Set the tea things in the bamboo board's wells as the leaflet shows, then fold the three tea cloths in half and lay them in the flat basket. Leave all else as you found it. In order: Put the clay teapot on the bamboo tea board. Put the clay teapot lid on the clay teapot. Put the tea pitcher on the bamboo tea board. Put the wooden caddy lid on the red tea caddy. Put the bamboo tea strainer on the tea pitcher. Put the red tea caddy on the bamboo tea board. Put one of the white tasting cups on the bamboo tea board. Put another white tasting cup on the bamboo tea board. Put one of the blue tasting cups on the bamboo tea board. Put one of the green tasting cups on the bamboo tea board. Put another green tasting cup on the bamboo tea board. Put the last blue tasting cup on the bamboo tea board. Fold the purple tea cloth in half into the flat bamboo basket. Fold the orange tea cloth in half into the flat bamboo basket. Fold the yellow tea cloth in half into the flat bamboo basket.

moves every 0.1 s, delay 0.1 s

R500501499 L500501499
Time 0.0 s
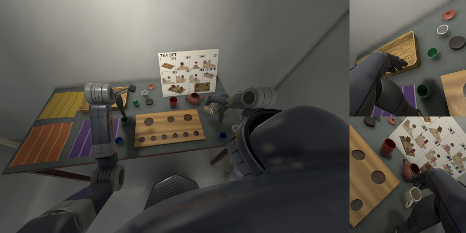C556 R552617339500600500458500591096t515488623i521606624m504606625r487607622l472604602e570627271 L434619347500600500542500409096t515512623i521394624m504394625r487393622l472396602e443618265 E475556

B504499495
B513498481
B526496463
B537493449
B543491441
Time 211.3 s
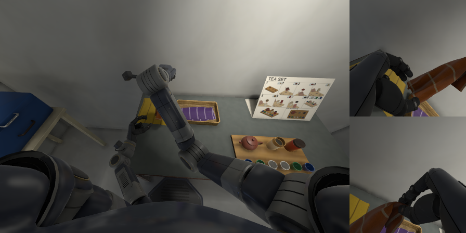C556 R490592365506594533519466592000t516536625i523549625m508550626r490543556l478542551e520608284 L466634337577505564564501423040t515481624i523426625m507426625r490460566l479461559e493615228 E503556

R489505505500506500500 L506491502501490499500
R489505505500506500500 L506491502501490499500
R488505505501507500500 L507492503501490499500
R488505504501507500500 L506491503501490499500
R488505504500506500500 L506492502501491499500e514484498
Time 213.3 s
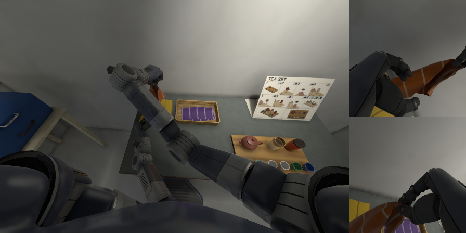C556 R478597371515594531540466585000t516536625i523549625m508550626r490543556l478542551e511597287 L471625341552500586586500448040t515481624i523426625m507426625r490460566l479461559e511597228 E503556

hold
hold
hold
hold
hold
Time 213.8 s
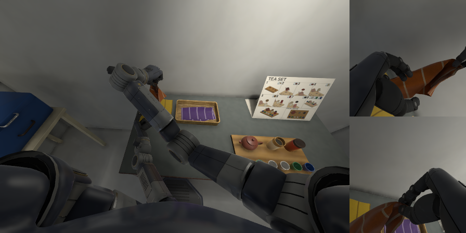C556 R478597371515594531540466585000t516536625i523549625m508550626r490543556l478542551e511597287 L471625341552500586586500448040t515481624i523426625m507426625r490460566l479461559e511597228 E503556

hold
hold
hold
hold
hold
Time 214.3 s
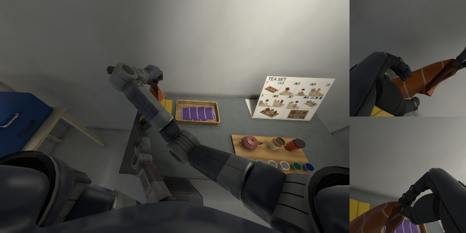C556 R478597371515594531540466585000t516536625i523549625m508550626r490543556l478542551e511597287 L471625341552500586586500448040t515481624i523426625m507426625r490460566l479461559e511597228 E503556

hold
hold
hold
hold
hold
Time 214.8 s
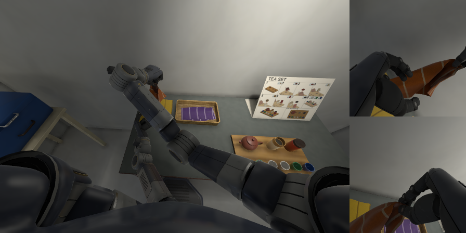C556 R478597371515594531540466585000t516536625i523549625m508550626r490543556l478542551e511597287 L471625341552500586586500448040t515481624i523426625m507426625r490460566l479461559e511597228 E503556

hold
hold
hold
L500500500
L503499504500499500500t500496500i500504500m500504500
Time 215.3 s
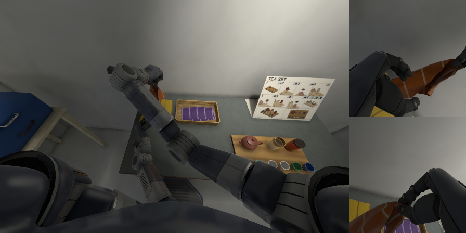C556 R478597371515594531540466585000t516536625i523549625m508550626r490543556l478542551e511597287 L471625341552500586586500448040t515481624i523426625m507426625r490460566l479461559e511597228 E503556

L506499508500498500500
L509498512500497500500t500496500m500504500
L511497515501496500500t500496500i500504500m500504500
L511497516501495500500m500504500e507494510
L510498515500496500500t500497500i500504500m500504500e503497506
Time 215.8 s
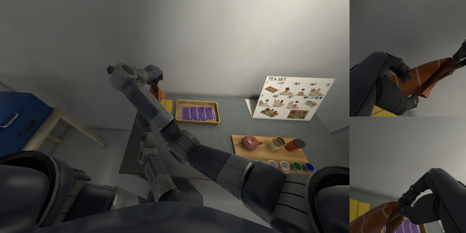C556 R478597371515594531540466585000t516536625i523549625m508550626r490543556l478542551e511597287 L475623348547500588588500453029t515475624i523431625m507431625r490460566l479461559e514595232 E503556

L509498513500497500500i500500501m500501500r500500499e502499505
R500501498 L507499510500498500500t501492498i500503499m500503499r500500498l500500499e502499505
L505500509500498500500t500498500i500501500m500501500r500500499l501500500e501501504
L504500509t500491498i500505499m499505499r500500498l500500499e499503504
L504500508500499500500t499501500i500500501m499500500r500500501l500500501e499503504
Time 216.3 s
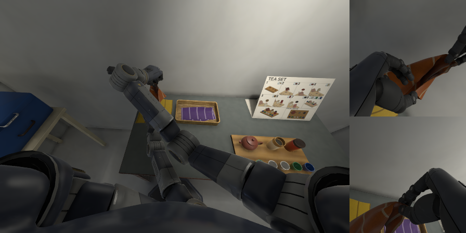C556 R478597371515594531540466585000t516536625i523549625m508550626r490543556l478542551e511598287 L479622355542500591591500458019t516469623i523435625m506436625r490460565l479461559e515595236 E503556

L503500507t499503501m500498501e499502504
L503500506e500501505
L502501504500499500500t500503501i500499500e501500504
L502501502e501499502
Le501499501
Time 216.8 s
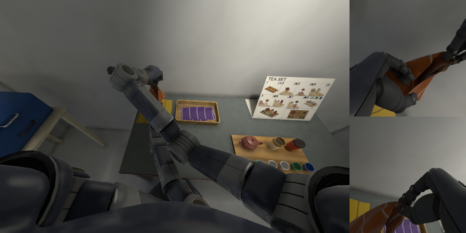C556 R478597371515594531540466585000t516536625i523549625m508550626r490543556l478542551e511598287 L480622358541500591591500459022t515472624i523435626m506434625r490460566l478461560e515595238 E503556

hold
hold
hold
hold
L500500498
hold
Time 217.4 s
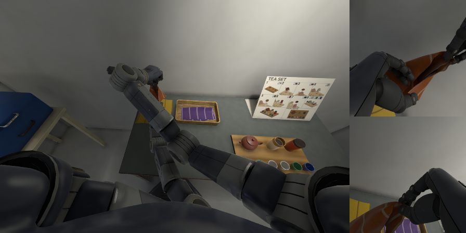C556 R478597371515594531540466585000t516536625i523549625m508550626r490543556l478542551e511598287 L480622358541500591591500459023t515472624i524434625m506434625r490460566l478461560e515595238 E503556

hold
hold
L501500501500502500500
L501500503500503500500
L501501504500503500500
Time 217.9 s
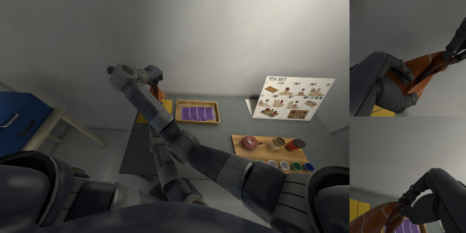C556 R478597371515594531540466585000t516536625i523549625m508550626r490543556l478542551e511598287 L480622359543500590590500457023t515472624i524434625m506434625r490460566l478461560e513597237 E503556

L502501505500504500500
L502501505500504500500
L502500505500504500500
L502500505500504500500
L501501503500503500500
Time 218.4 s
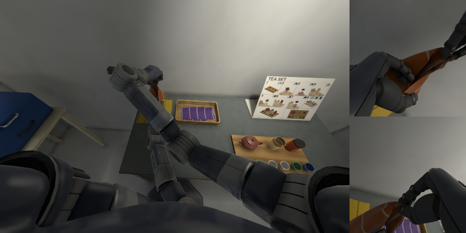C556 R478597371515594531540466585000t516536625i523549625m508550626r490543556l478542551e511598287 L482622362550500587587500450023t515472624i524434625m506434625r490460566l478461560e508605236 E503556

L501501501
hold
L500500499
hold
hold
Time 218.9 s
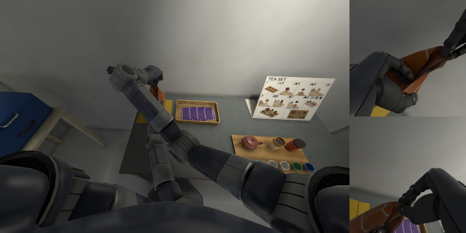C556 R478597371515594531540466585000t516536625i523549625m508550626r490543556l478542551e511598287 L482622363551500586586500449023t515472624i524434625m506434625r490460566l478461560e507606236 E503556

hold
hold
hold
hold
hold
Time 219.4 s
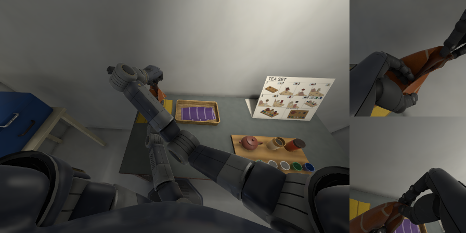C556 R478597371515594531540466585000t516536625i523549625m508550626r490543556l478542551e511598287 L482622363551500586586500449023t515472624i524434625m506434625r490460566l478461560e507606236 E503556

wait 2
Lt500497500i500503500m500503500
Lt500495500i500505500m500505500
Lt500495500i500505500m500506500
Lt500496500i500506500m500506500
Lt500496500i500506500m500506500
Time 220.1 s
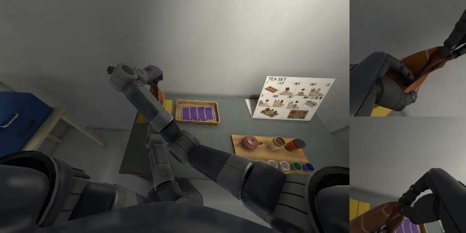C556 R478597371515594531540466585000t516536625i523549625m508550626r490543556l478542551e511598287 L482622363551500586586500449012t515467624i524440626m506440626r490460566l478461560e507606236 E503556

Lt500496500i500506500m500506500
Lt500496500i500506500m500506500
Lt500496500i500506500m500506500
Lt500496500i500506499m500506499
Lt500496500i500507498m500506499
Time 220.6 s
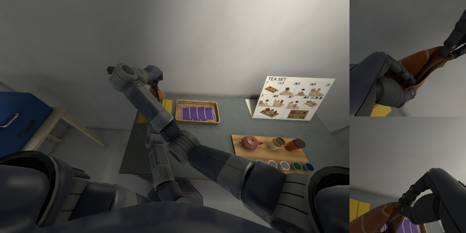C556 R478597371515594531540466585000t516536625i523549625m508550626r490543556l478542551e511598287 L482622363551500586586500449000t515462625i524449626m506449626r490460566l478461560e507606236 E503556

Lt500495500
Lt500494500
Lt500490497i498504499m499506497r500500499l501500499
Lt501481493i496508497m498510495r500500497l501500497
Lt502474489i495512495m498514492
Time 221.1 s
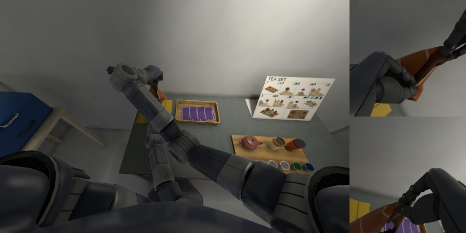C556 R478597371515594531540466585000t516536625i523549625m508550626r490543556l478542551e511598287 L482622363551500586586500449000t515461625i524450626m506450626r490460565l479461559e507606236 E503556

Lr500500497l501500497
Lr500500497l501500497
Lr500500497
Lr500500497l500500498
Lr500500497l500500498
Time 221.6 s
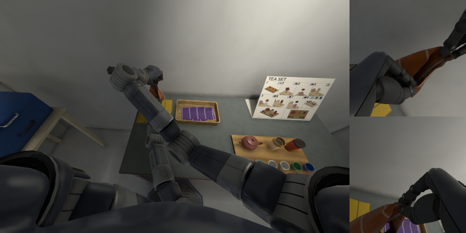C556 R478597371515594530540466585000t516536625i523549625m508550626r490543556l478542551e511598287 L482622363551500586586500449000t515460625i523450625m506451626r491460560l479461554e507606236 E503556

hold
Lr500499498l500499498
R500499499 L500499499
R500494499e500494499 L500495499e500494501
R500487499e500487499 L501488499r499499499l500499499e500486501
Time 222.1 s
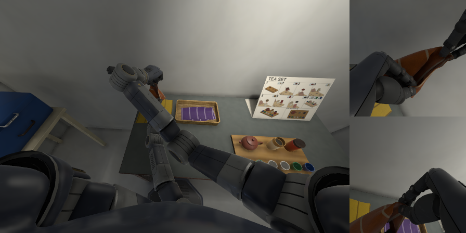C556 R478597371515594530540466585000t516536625i523549625m508550626r490543556l478542551e511597287 L482622363551500586586500449000t515460625i523451625m506451626r491459558l479460552e506606236 E503556

R500480499e500481499 L501481499e500480500
R500476499e499478500 L500476499r499499499l500499499e499479499
R500474499e499477501 L500475499r500499499e499479498
R500478498e500479501 L500478498l500499500e500480499
R500480498e501481500 L500481498r500498499e500480500
